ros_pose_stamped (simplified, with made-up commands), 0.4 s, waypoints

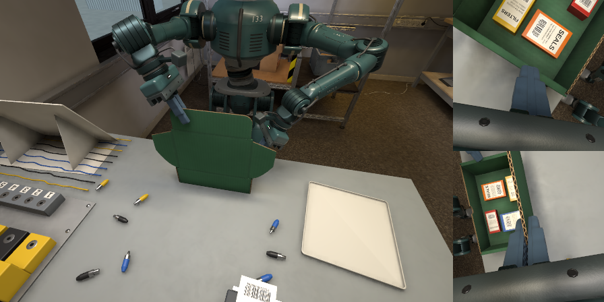R 616 -70 273, 4 45 -89, 100 -1 4, 2. L 514 127 89, 16 -42 -89, -94 -35 -1, 0. Base. Camera 1048 123 581, -72 -14 -68, -19 98 0
right_pose: {position: {x: 0.6158, y: -0.0701, z: 0.2730}, orientation: {x: -0.688, y: -0.688, z: -0.178, w: 0.147}}
right_gripper: {position: 0.0022}
left_pose: {position: {x: 0.5140, y: 0.1271, z: 0.0886}, orientation: {x: 0.798, y: -0.558, z: 0.191, w: 0.128}}
left_gripper: {position: 0.0000}
base: {forward: 0.0000, left: 0.0000, turn_left: 0.000}

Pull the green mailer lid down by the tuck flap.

right_pose: {position: {x: 0.6109, y: -0.0703, z: 0.2718}, orientation: {x: -0.670, y: -0.699, z: -0.234, w: 0.085}}
right_gripper: {position: 0.0001}
left_pose: {position: {x: 0.5139, y: 0.1279, z: 0.0819}, orientation: {x: 0.799, y: -0.558, z: 0.187, w: 0.125}}
left_gripper: {position: 0.0001}
base: {forward: -0.0001, left: -0.0003, turn_left: 0.000}
